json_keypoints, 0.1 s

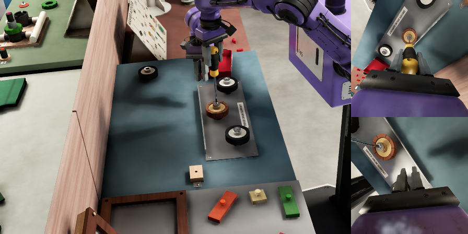R 432 -236 105, 10 33 -94, 79 -60 -13, 16. L 417 -115 240, 0 0 -100, 95 33 0, 35. Base. Camera 818 1413 1123, -13 -81 -57, -97 23 -10
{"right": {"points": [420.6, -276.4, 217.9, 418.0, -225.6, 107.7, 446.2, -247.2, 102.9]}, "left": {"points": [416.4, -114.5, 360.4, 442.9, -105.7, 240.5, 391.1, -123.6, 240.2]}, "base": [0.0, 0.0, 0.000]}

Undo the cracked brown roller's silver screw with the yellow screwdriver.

{"right": {"points": [420.3, -276.1, 217.8, 417.7, -225.3, 107.7, 445.9, -247.0, 102.9]}, "left": {"points": [416.8, -113.7, 363.7, 438.8, -118.6, 243.7, 394.7, -110.2, 243.7]}, "base": [0.1, 0.0, 0.000]}
